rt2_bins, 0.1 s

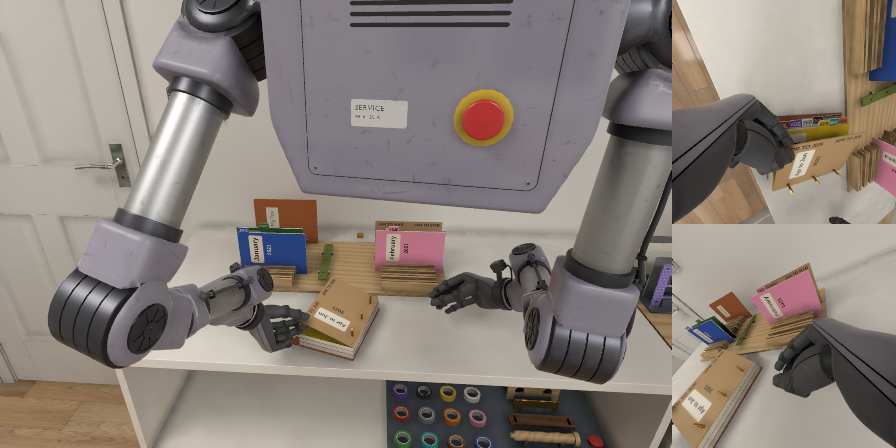R 353 -32 82, -19 86 -47, 98 13 -15, 4, tips 15 37 125, 21 57 125, 5 57 125, -12 57 122, -30 58 110. L 231 240 71, 64 -73 -25, -8 -39 92, 2, tips 15 -39 124, 21 -57 125, 5 -55 125, -12 -43 56, -28 -40 51. Base. Camera -479 -27 690, 86 23 -46, 25 -97 -2

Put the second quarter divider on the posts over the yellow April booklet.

0 128 128 128 128 128 128 243 128 128 128 128 128 128 128 128 128 128 128 128 128 128 128 123 134 130 129 128 128 237 128 128 128 128 128 128 128 128 128 128 128 128 128 128 128 128 128 128
